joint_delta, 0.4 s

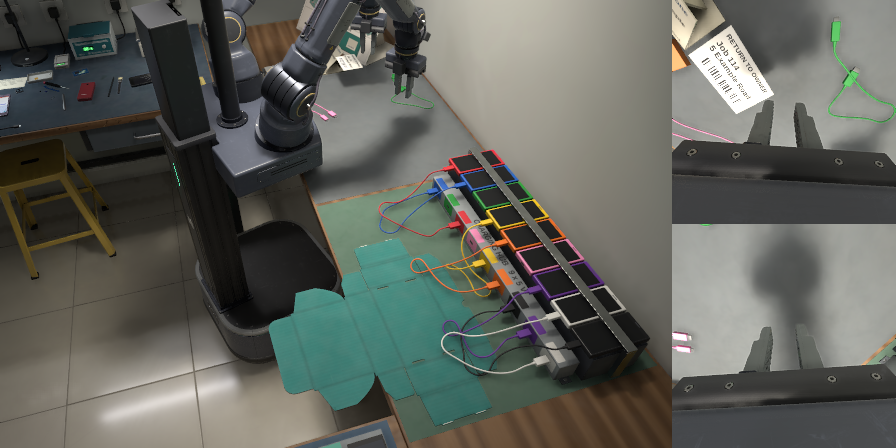R joints -17 35 -10 104 -20 47 2, 458 -156 143, 0 0 -100, 35 -94 0, 26. L joints -3 45 13 87 -35 58 75, 522 122 141, 0 0 -100, 66 -76 0, 23. Torso joints 551. Base. Camera -444 -1246 998, 36 60 -71, 85 -53 -2

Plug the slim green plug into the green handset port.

R502500501500501499498500 L498501499499499501502500 B495530529
